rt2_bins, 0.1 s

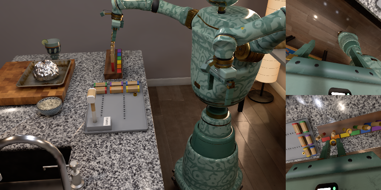R 483 -440 235, 19 -6 -98, -28 -96 1, 20. L 297 402 273, 0 0 -100, 0 -100 0, 110. Base. Camera 870 1189 837, -28 -81 -52, -94 34 -2

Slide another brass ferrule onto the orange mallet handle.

0 130 127 125 128 128 128 255 128 128 128 128 128 128 0 128 128 128
